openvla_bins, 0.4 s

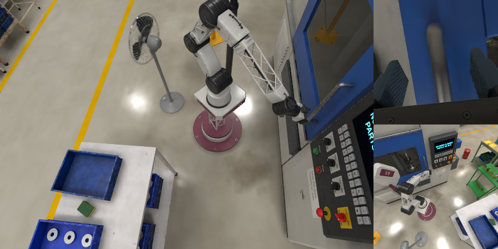R 701 -45 1154, 89 29 35, 12 -90 42, 80. Camera 1305, -14 -44 -89

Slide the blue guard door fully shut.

79 120 125 128 128 128 253
